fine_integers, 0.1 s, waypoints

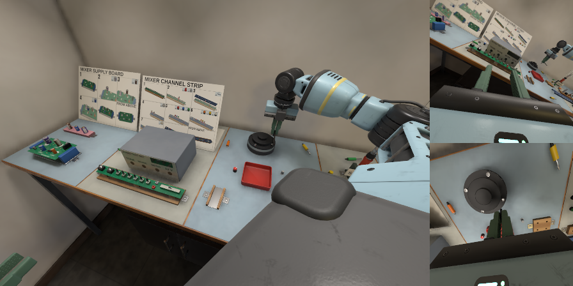R 421 -604 133, 2 -2 -100, -84 -54 -1, 4. L 475 176 145, 58 -81 -9, -77 -58 28, 40. Base. Head -40 40. Camera 153 -55 534, 59 -49 -64, -64 -76 0
42109,-60415,13271,27481,-15103,357,419,47480,17555,14467,17716,-6126,13913,4043,0,0,0,-6998,6964

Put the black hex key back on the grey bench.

43049,-55140,13514,28503,-14038,1901,30,48368,14359,13069,18072,-7034,12263,4043,1,2,1,-6969,6971
